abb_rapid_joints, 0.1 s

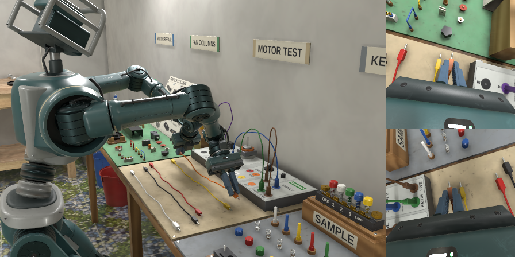R joints 99 13 -128 79 86 -93 -24, 509 -214 49, 2 -66 -75, -100 2 -4, 11. L joints 97 17 -125 81 83 -96 -23, 502 230 49, 0 66 -75, 100 5 4, 11. Torso joints 361. Base. Camera -63 -1224 572, 38 89 -26, 92 -40 -1
T_ROB_R: MoveAbsJ [98.6,13.0,-127.7,79.1,85.9,-93.5,-23.9], vmax, fine, tool0;
T_ROB_R: g_MoveTo 10.8;
T_ROB_L: MoveAbsJ [97.1,17.1,-124.6,81.4,83.1,-96.0,-23.4], vmax, fine, tool0;
T_ROB_L: g_MoveTo 10.8;
Set_torso [360.7];
Set_base [0.0,0.0,0.0];

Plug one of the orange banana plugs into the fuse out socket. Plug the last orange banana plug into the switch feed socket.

T_ROB_R: MoveAbsJ [103.0,20.4,-123.3,85.2,88.2,-90.2,-18.9], vmax, fine, tool0;
T_ROB_R: g_MoveTo 0.0;
T_ROB_L: MoveAbsJ [101.0,23.5,-119.8,87.3,85.1,-93.1,-17.5], vmax, fine, tool0;
T_ROB_L: g_MoveTo 0.0;
Set_base [-0.2,0.0,0.0];
